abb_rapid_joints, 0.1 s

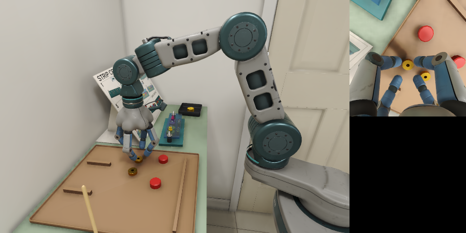R joints 23 -23 18 97 0 65 -85, 602 -58 852, 0 0 -100, 8 100 0, 41, tips 0 -31 157, 30 0 158, 0 30 158, -30 0 157. Torso joints 449. Base. Camera 377 440 1232, 18 -88 -44, -98 -20 0
MoveAbsJ [22.6,-23.3,17.7,96.9,-0.3,65.4,-84.7], vmax, fine, tool0;
g_MoveTo 41.4;
Set_thumb [0.0,-30.5,157.5];
Set_index [30.4,0.0,157.6];
Set_middle [0.0,29.9,157.6];
Set_ring [-30.4,0.0,157.0];
Set_torso [449.1];
Set_base [0.0,0.0,0.0];

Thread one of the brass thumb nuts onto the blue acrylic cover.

MoveAbsJ [21.9,-22.6,18.0,98.3,0.2,63.7,-79.4], vmax, fine, tool0;
g_MoveTo 41.9;
Set_thumb [0.0,-30.2,157.7];
Set_index [29.8,0.0,157.2];
Set_middle [0.0,29.8,157.3];
Set_ring [-30.8,0.0,157.1];
